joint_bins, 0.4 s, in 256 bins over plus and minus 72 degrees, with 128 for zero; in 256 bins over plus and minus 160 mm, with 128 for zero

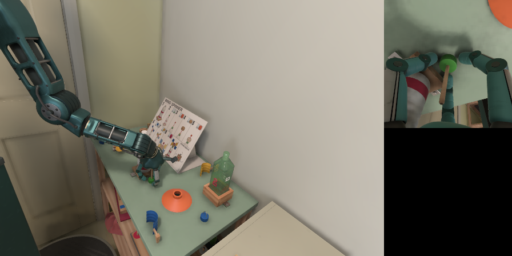R joints 70 12 60 47 -58 103, 282 -323 18, 9 6 -99, -97 22 -7, 41, tips 0 -29 152, 25 14 152, -25 14 153. Torso joints 811. Base. Camera -305 -602 587, 88 19 -43, 26 -96 11

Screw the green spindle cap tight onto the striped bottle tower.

128 128 128 128 128 128 54 128 133 127 124 126 128 132 126 128 128 128 128 128
